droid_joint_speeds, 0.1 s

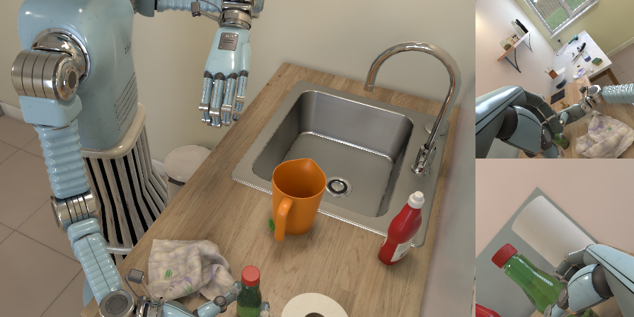R joints 0 10 50 88 97 -55 0, 461 -439 990, 60 80 -2, 80 -60 6, 51, tips 16 55 128, 25 123 127, 6 121 127, -11 121 122, -28 121 106. L joints 78 32 -43 111 92 -70 -1, 358 -157 1215, 0 0 -100, 3 100 0, 49, tips 16 -56 128, 25 -121 127, 6 -122 127, -11 -123 122, -27 -126 106. Torso joints 481. Camera 489 -832 1730, -9 72 -69, 99 14 1

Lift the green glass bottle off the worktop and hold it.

[0.00, 0.00, 0.00, 0.00, 0.00, 0.00, 0.00, 0.72, 0.006, 0.038, -0.004, -0.001, -0.022, -0.005, 0.002, -0.017, -0.005, 0.000, 0.000, 0.000, 0.000, 0.000, 0.000, 0.00, 0.00, 0.00, 0.00, 0.00, 0.00, 0.00, 0.55, 0.000, 0.000, 0.000, 0.000, 0.000, 0.000, 0.000, 0.000, 0.000, 0.000, 0.000, 0.000, 0.000, 0.000, 0.000, 0.000]
